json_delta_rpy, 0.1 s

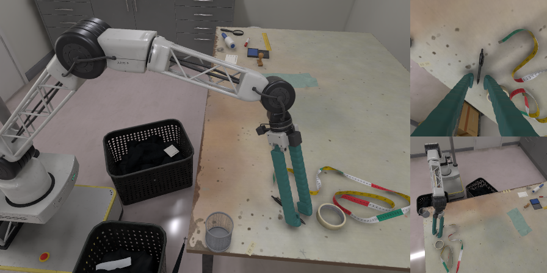R 1199 -187 849, 32 -33 -89, 72 70 0, 36. Camera 923 -676 1617, -5 73 -68, 100 8 1

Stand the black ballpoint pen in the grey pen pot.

{"arm": {"position": {"x": 0.0, "y": 0.1, "z": 0.0}, "grip": 0.14}}
